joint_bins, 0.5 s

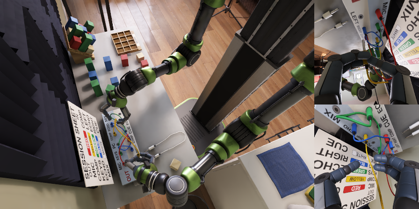R joints -6 1 108 -19 -59 -108, 609 -153 939, 47 38 -79, -63 77 -1, 28, tips 0 -23 130, 12 23 131, -12 22 131. L joints 1 19 82 63 -70 155, 612 45 963, -14 -70 -70, 85 -45 28, 0, tips 0 9 129, 12 -1 127, -12 -13 131. Torso joints 673. Base. Camera 679 177 1747, -32 -32 -89, -80 60 7

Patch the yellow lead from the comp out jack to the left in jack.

136 127 153 137 107 113 56 128 128 128 128 128 128 128 128 128 123 138 75 141 151 108 0 128 128 128 128 129 127 128 128 128 128 128 128 128
